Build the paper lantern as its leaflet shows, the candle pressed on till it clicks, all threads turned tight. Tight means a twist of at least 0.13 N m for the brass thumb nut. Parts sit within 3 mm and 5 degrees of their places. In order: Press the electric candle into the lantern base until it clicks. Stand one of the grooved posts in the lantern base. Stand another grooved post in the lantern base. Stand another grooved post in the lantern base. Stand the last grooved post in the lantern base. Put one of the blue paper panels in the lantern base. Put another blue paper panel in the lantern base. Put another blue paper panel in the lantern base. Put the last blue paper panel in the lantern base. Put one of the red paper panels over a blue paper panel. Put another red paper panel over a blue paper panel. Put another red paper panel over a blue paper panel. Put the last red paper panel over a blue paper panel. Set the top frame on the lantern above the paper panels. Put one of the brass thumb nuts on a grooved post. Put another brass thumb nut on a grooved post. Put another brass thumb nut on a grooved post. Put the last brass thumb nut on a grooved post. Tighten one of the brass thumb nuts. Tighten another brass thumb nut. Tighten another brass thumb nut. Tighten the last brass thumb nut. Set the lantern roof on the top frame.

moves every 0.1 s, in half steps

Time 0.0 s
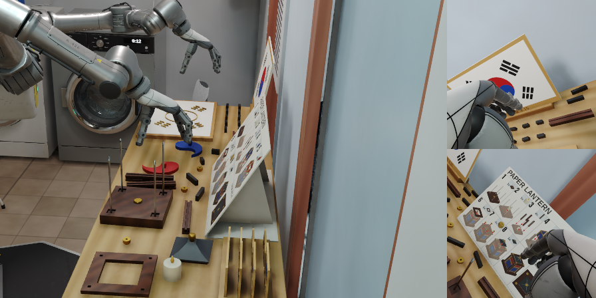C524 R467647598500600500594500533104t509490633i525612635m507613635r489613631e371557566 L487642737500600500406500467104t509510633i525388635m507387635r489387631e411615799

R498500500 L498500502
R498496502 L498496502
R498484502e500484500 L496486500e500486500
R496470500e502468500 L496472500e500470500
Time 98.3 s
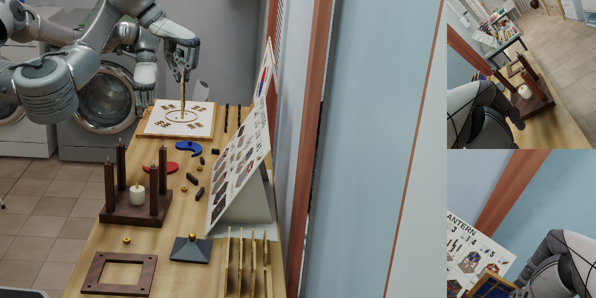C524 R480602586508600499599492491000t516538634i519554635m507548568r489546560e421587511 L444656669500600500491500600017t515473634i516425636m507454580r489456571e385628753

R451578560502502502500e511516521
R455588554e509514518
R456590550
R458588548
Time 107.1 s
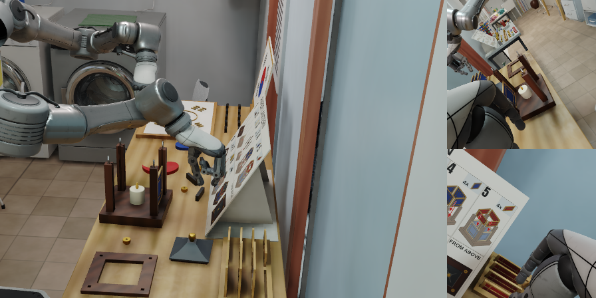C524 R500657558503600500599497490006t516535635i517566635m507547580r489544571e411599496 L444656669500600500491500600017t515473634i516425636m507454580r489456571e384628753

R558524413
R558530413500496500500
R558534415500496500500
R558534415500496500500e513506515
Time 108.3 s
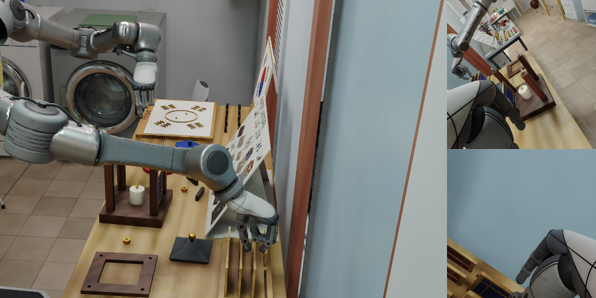C524 R526676521500600500600500495006t516535635i517566635m507547580r489544571e416606506 L444656669500600500491500600017t515473634i516425636m507454580r489456571e384628753

hold
hold
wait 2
R498500502
hold
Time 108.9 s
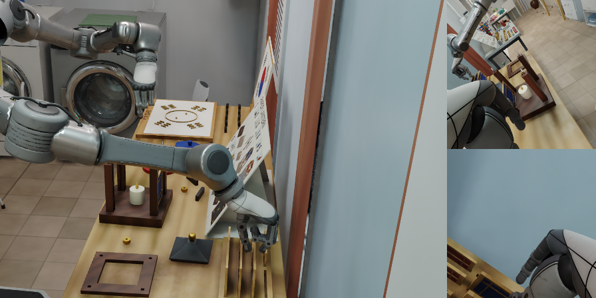C524 R526676521500600500600500495006t516535635i517566635m507547580r489544571e416606506 L444656669500600500491500600017t515473634i516425636m507454580r489456571e384628753

R498500502
hold
hold
hold
R498514502
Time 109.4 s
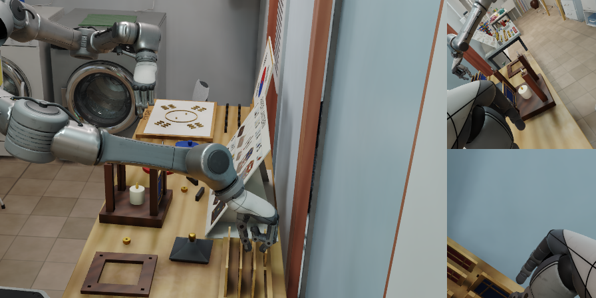C524 R526676522500600500600500495006t516535635i517566635m507547580r489544571e416606506 L444656669500600500491500600017t515473634i516425636m507454580r489456571e384628753

R498526502500500498500
R498532502
R498528500
R496518500
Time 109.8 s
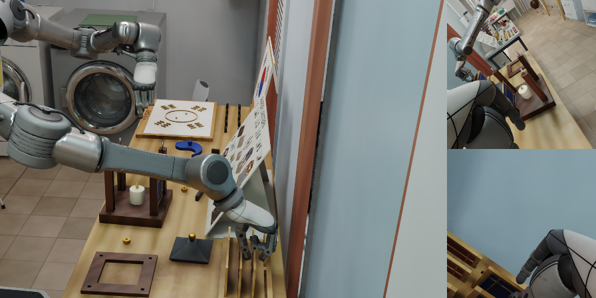C524 R526683522500600500600500495006t516535635i517566635m507547580r489544571e416610508 L444656669500600500491500600017t515473634i516425636m507454580r489456571e384628753

hold
hold
hold
Rt500503500i500499500
Rt501506500i501495500
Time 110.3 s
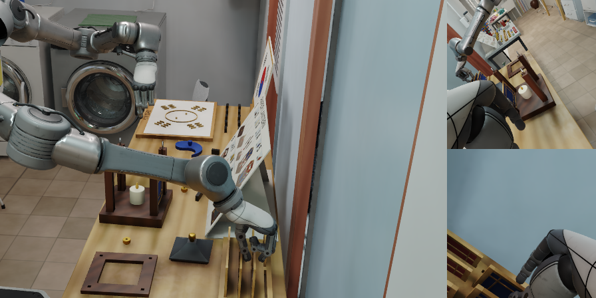C524 R526683522500600500600500495004t516536635i517566635m507547580r489544571e416610508 L444656669500600500491500600017t515473634i516425636m507454580r489456571e384628753

hold
Rt501505500i501495500
R498500500500500498500t501505500i500495500
R498500500500498494500t501505500i500495500
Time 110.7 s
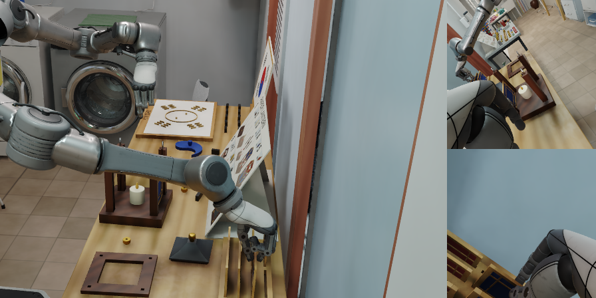C524 R526683522502600500600498495000t517542635i517561636m507547580r489544571e416610508 L444656669500600500491500600017t515473634i516425636m507454580r489456571e384628753

R496500498500498492500t500502499i500498499
R496498498500500490500t500506497i501494497m500500498r500500499e489502485
R498486500t501511496i502490496m500500496r500500497
R498468502t501512496i502489496
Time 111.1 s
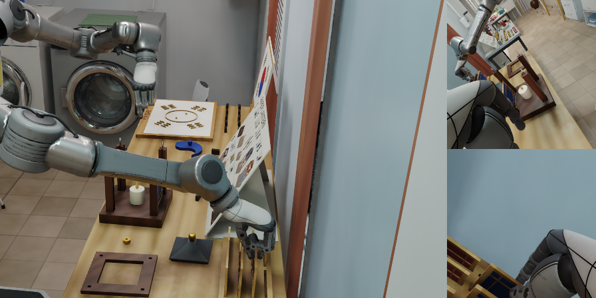C524 R526681522507600499600493495000t517543634i517560635m507547578r489544570e414610505 L444656669500600500491500600017t515473634i516425636m507454580r489456571e384628753

R498440504502494500500t501511496m500500497r500500497
R496416506500488500500t501510496m500500497r500500497
R499402514500480500500t501510496i502489496m500500497r500500497
R499398522500472500500t501510497m500500497r500500497e503430488
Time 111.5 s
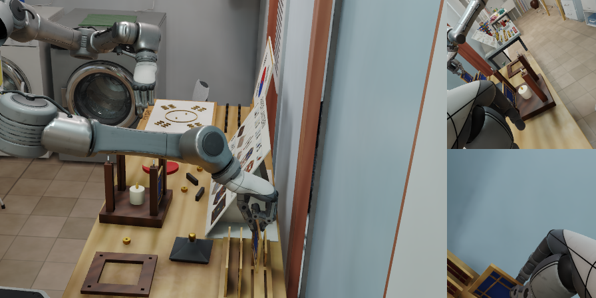C524 R527662524507600500599493507000t517543634i518560635m507547574r489544565e413601500 L444656669500600500491500600017t515473634i516425636m507454580r489456571e384628753

R499396526500468502500t501510497m500500497r500501497
R495398528500466502500t500510497m500500497r500501497
R484402537502462502500t500511496m500500497r500501497
R470412548502458502500t500511496m500500497r500501498
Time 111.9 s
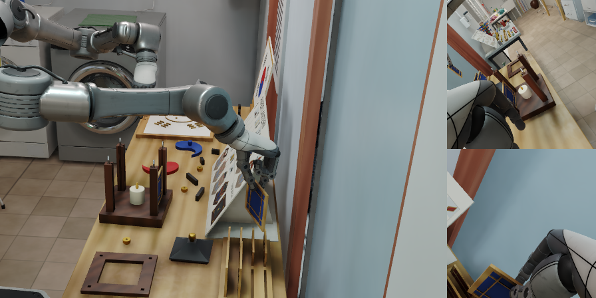C524 R524640532507600502594493533000t517543634i518559635m507547570r489545561e413587498 L444656669500600500491500600017t515473634i516425636m507454580r489456571e384628752

R451436560500454500500t500510496m500501497
R435460567500450500500t500510497r500502499
R425482572502452502500t500510497m500501499e481488479
R420494574502454504500t500510497e481492481
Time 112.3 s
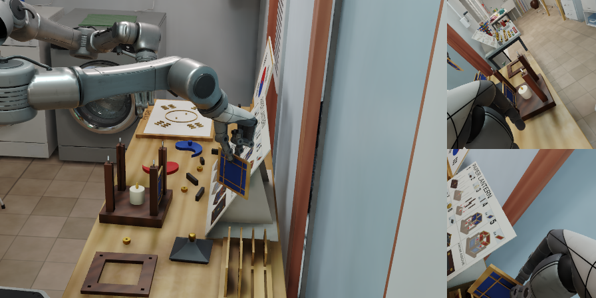C524 R512632545507600504579493561000t517543634i518559635m507548568r489547560e409582493 L444656669500600500491500600017t515473634i516425636m507454580r489456571e384628752

R417500572500456502500t500511496e483498483
R419502572500456502500t500511496e492502490
R421502572502456504500t500510496e496502496
R420502574502456504500t500510497
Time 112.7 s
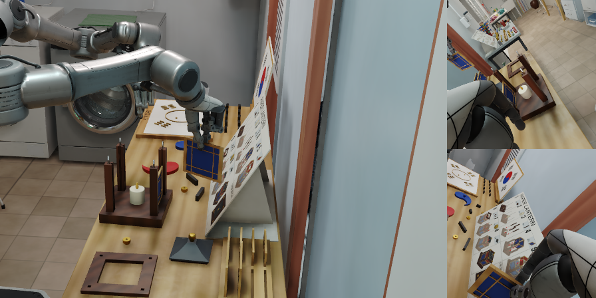C524 R493632562505600505552493585000t517543634i518559635m507548568r489547560e406581490 L444656669500600500491500600017t515473634i516425636m507454580r489456571e384628752

R417502572500456502500t500510497
R417502572502458502500t500510497
R415502570502462504500t500511496
R413502566500468502500t500510496e502502502
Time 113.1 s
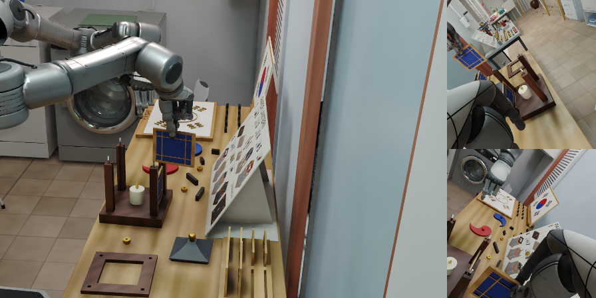C524 R474632577503600506525494597000t517543634i518559635m507548568r489547560e405583489 L444656669500600500491500600017t515473634i516425636m507454580r489456571e384628752

R409502563500474502500t500510496e500496500
R407502557502480502500t500510497e496494496
R406504553502486502500t500510497
R410506546500490502500t500510497
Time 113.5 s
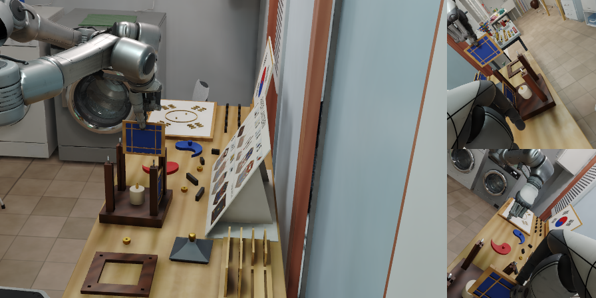C524 R454633589502600506512494599000t517543634i518559635m507548568r489547560e404581488 L444656669500600500491500600017t515473634i516425636m507454580r489456571e384628752

R435516531500494502500t500511496
R465524518t500511496
R484520507502498502500t500510496
R494508502t500510497
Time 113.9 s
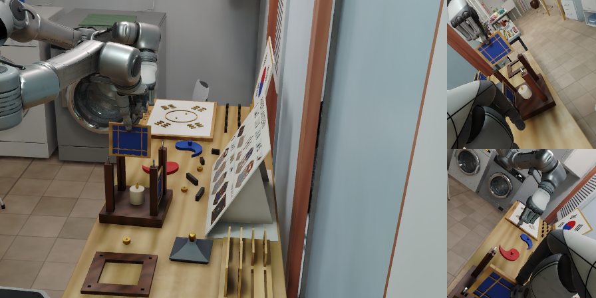C524 R448636592501600506510494599000t517543634i518559635m507548568r489547560e404583488 L444656669500600500491500600017t515473634i516425636m507454580r489456571e385628752

Rt500510497
Rt500510497
R498502498t501511496
R498512496504506498500t501510496
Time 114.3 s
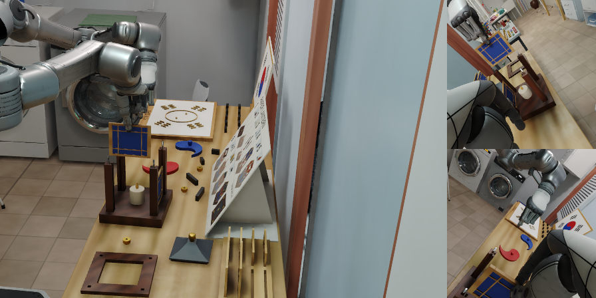C524 R448636592501600507510493599000t517543634i518559635m507548568r489547560e404584488 L444656669500600500491500600017t515473634i516425636m507454580r489456571e385628752

R498522496506510496500t501510496
R496528496t500510497
R496528498502502498500t501510497
R498524500t501510497
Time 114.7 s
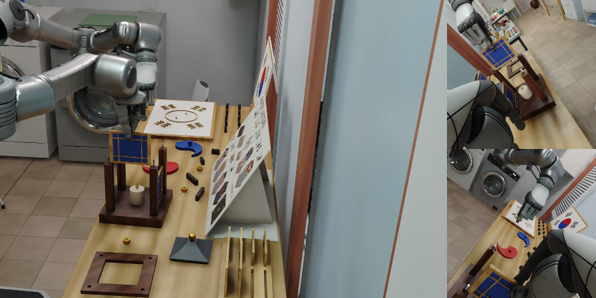C524 R447641591503600509514490599000t517543634i518559635m507548568r489547560e402587486 L444656669500600500491500600017t515473634i516425636m507454580r489456571e384628752

R498516500t501511496
Rt501510496
R498508498t501510497
hold
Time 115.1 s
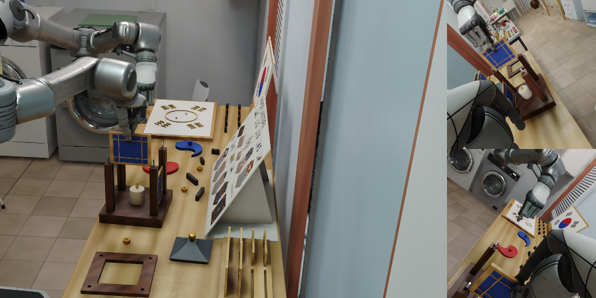C524 R448643591503599510514490599000t517543634i518559635m507548568r489547560e401589486 L444656669500600500491500600017t515473634i516425636m507454580r489456571e384628752

hold
Rt501510496
Rt501510496
R498496500
R498490500
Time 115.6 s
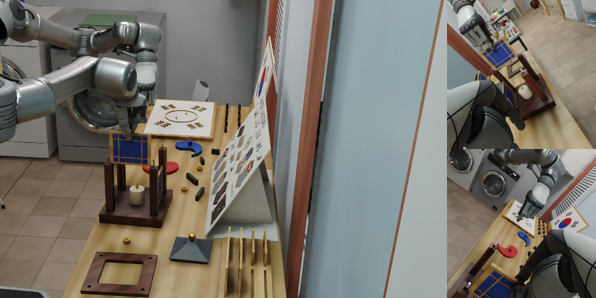C524 R448642591503599510514490599000t517543634i518559635m507548568r489547560e401588486 L444656669500600500491500600017t515473634i516425636m507454580r489456571e385628752

R496490500
hold
hold
hold
R500508498
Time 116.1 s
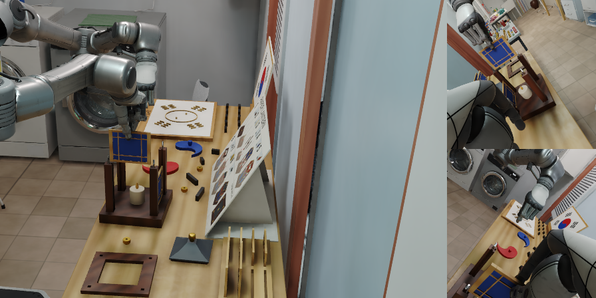C524 R447642591503599510514490599000t517543634i518559635m507548568r489547560e401588485 L444656669500600500491500600017t515473634i516425636m507454580r489456571e385628752

R500514498
R498514500
R498510500e502496502
R498506500e502494502
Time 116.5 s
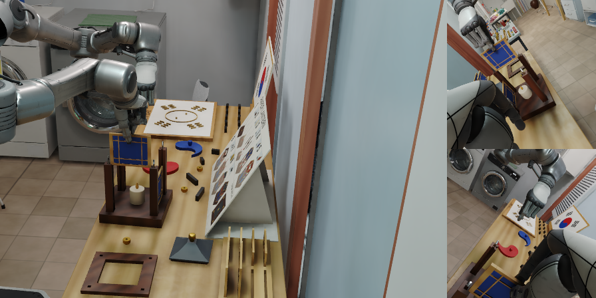C524 R447644591503599510514490599000t517543634i518559635m507548568r489547560e402588486 L444656669500600500491500600017t515473634i516425636m507454580r489456571e384628752

hold
hold
hold
R498516500
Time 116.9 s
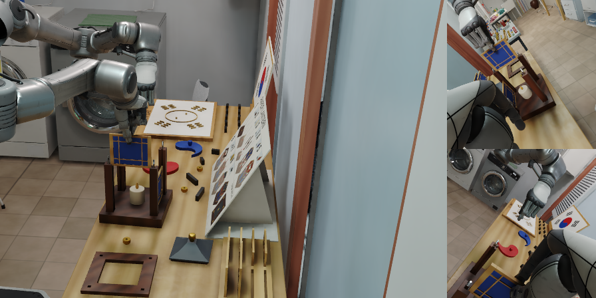C524 R448644591504599510514490599000t517543634i518559635m507548568r489547560e402588486 L444656669500600500491500600017t515473634i516425636m507454580r489456571e384628752

R498536500
R498556500
R498568498
R498574498
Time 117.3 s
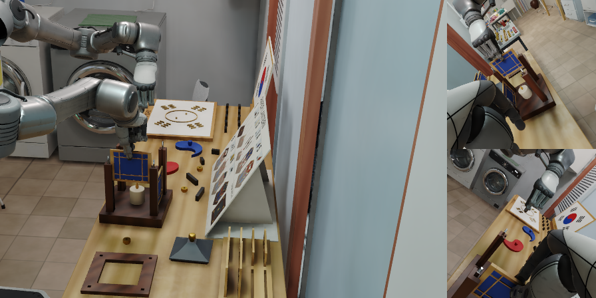C524 R448655591503600509514490599000t517543634i518559635m507548568r489547560e402595486 L444656669500600500491500600017t515473634i516425636m507454580r489456571e384628752

R498574500
R498574500
R496572500
R498558500
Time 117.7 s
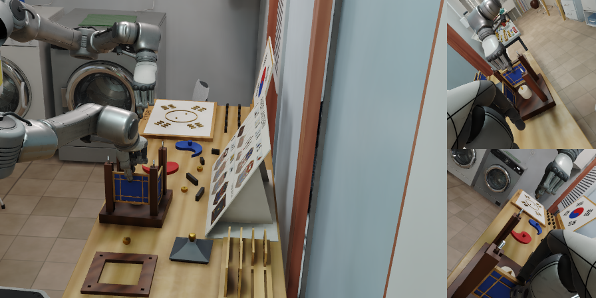C524 R447673591503600510514490599000t517543634i518559635m507548568r489547560e401606488 L444656669500600500491500600017t515473634i516425636m507454580r489456571e384628752

R498542500
R498528500
R498520498
R498510498
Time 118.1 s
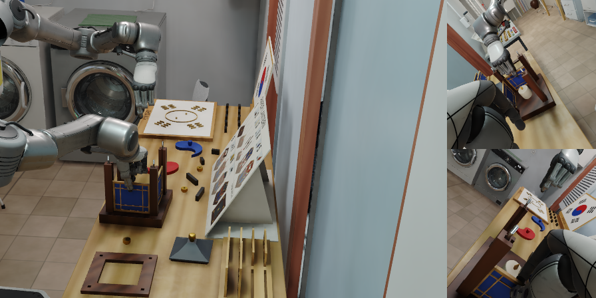C524 R448678591503599510514490599000t517543634i518559635m507548568r489547560e401610489 L444656669500600500491500600017t515473634i516425636m507454580r489456571e384628752

R498504500
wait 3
Rt501507498i501492497
Rt500502499i500497499
Rt500499500i500501500
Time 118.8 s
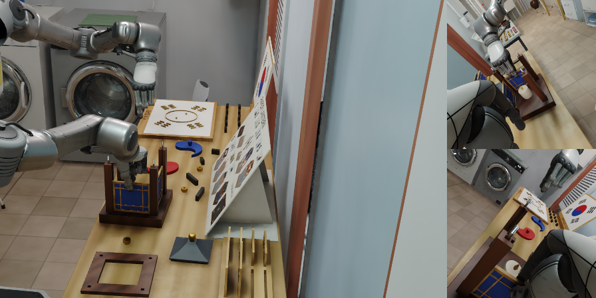C524 R448678592504599510514490599000t517543634i518559635m507548568r489547560e401610489 L444656669500600500491500600017t515473634i516425636m507454580r489456571e384628752

R498500498
R498484500i500501500
R498460500t500499500i500501500e506468496
R498432500t500497500i500503500
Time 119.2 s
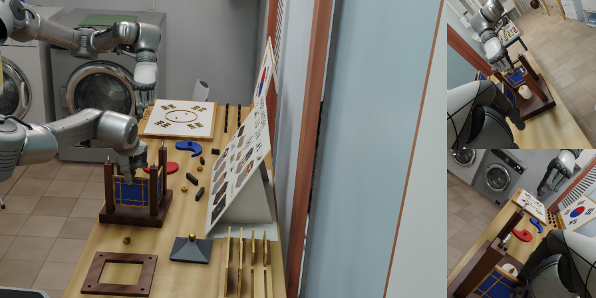C524 R448674591504599510514490599000t517541634i518561635m507548568r489547560e401607488 L444656669500600500491500600017t515473634i516425636m507454580r489456571e384628752

R500416496500504500500t499495500i499504500
R515430469500520502500m500500502r500499502
R529460441498538504500m500499505r500498506
R538486420498548504500t500498500m500497506r500497507
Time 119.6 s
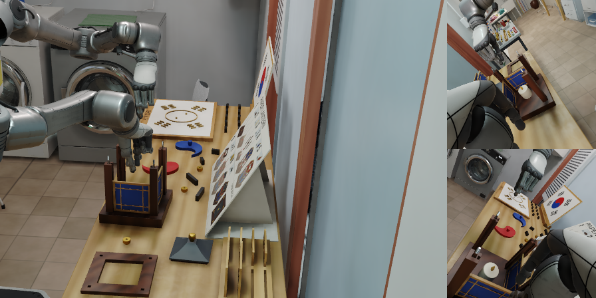C524 R452659583504600508533491594004t516536634i517565636m507548571r489545564e397598483 L444656669500600500491500600017t515473634i516425636m507454580r489456571e384628752

R544498414498554502500i500501500m500499507r500498507
R548502412498556502500r500499505
R552504413498556502500m500501505
R560508415498554502500m500500502r500500502
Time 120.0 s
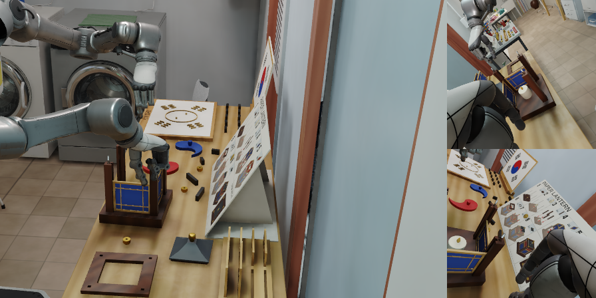C524 R464660563504600505569494572005t516535634i517566636m507547578r489544570e388600477 L444656669500600500491500600017t515473634i516425636m507454580r489456571e384628752

R568512421498550502500m499500502
R573514426496544502500m499500502
R579516432496540502500
R583516436498538500500i499500500e525512519
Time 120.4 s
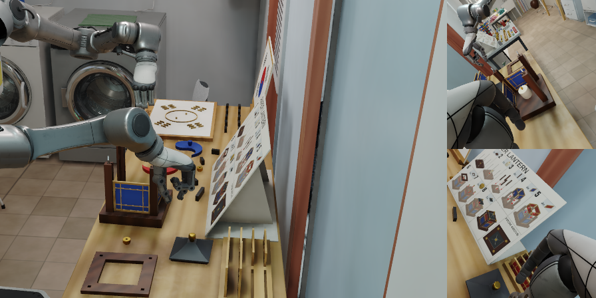C524 R482663548502600503589497546005t516535634i517566636m506547580r489544571e389603478 L444656669500600500491500600017t515473634i516425636m507454580r489456571e384628752

R583518440498536500500
R583518440496534500500
R585518440496534500500
R585518442496536500500
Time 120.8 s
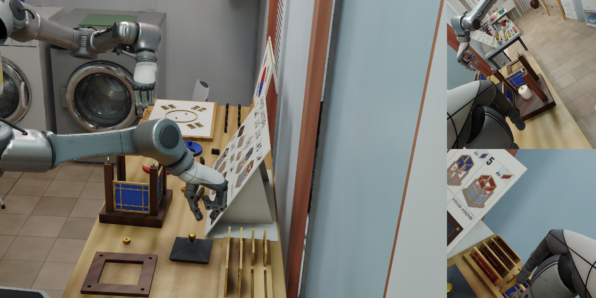C524 R501666534500600502598499520005t516535634i517566636m506547580r489544571e397606484 L444656669500600500491500600017t515473634i516425636m507454580r489456571e384628752

R583520442496536500500
R581522444496534498500
R574528448496530498500
R544536468496518498500
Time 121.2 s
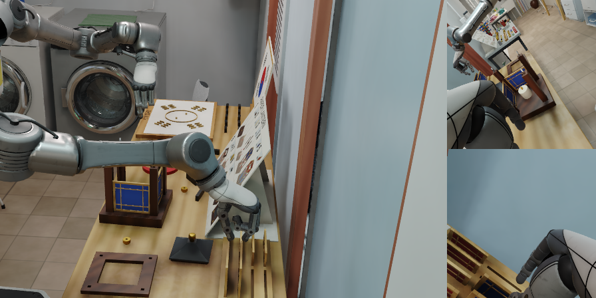C524 R518672523499600501600501497005t516535634i517566636m506547580r489544571e407610496 L444656669500600500491500600017t515473634i516425636m507454580r489456571e384628752

R517538489498508498500e517516525
R502528498
hold
R498502502
